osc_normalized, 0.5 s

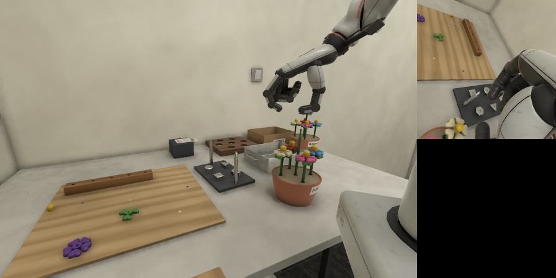R 288 -310 281, 8 0 -100, 99 7 8, 24, tips 23 35 154, 24 99 156, 8 62 106, -14 57 94, -30 55 84. Base. Camera 290 298 365, 37 -89 -27, -92 -38 -1

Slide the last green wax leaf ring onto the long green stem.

[0.547, 0.360, 0.355, 0.002, 0.000, -0.171, 0.62, 0.000, 0.000, 0.000, 0.000, 0.000, 0.000, 0.000, 0.000, 0.000, 0.000, 0.000, 0.000, 0.000, 0.000, 0.000, 0.000, 0.000, 0.000]
